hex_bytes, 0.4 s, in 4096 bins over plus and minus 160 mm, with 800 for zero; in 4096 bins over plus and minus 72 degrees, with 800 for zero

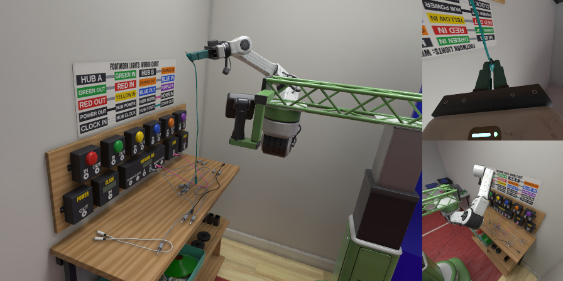R -70 60 1176, -89 25 -37, 39 0 -92, 11. Base. Camera 753, 3 33 94, 100 -9 0

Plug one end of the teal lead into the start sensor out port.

B3662D70A8AD81B831FFF800800800
